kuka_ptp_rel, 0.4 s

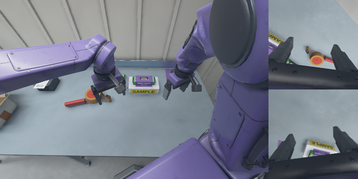R joints 170 -18 -30 136 43 -55 -34, 333 -358 265, 0 0 -100, 0 100 0, 94. L joints 126 3 71 89 100 92 -132, 417 -80 308, 0 0 -100, 0 100 0, 94. Torso joints 845. Base. Camera 119 -34 705, 56 -29 -78, -46 -89 0

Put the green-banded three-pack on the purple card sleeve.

R: PTP_REL {A1 0.17, A2 -0.18, A3 0.15, A4 0.12, A5 0.05, A6 -0.06, A7 0.12}
L: PTP_REL {A1 0.05, A2 0.22, A3 0.01, A4 0.25, A5 -0.01, A6 -0.07, A7 0.07}
SET_base({forward 80.7, left -8.8, turn_left -12.88})
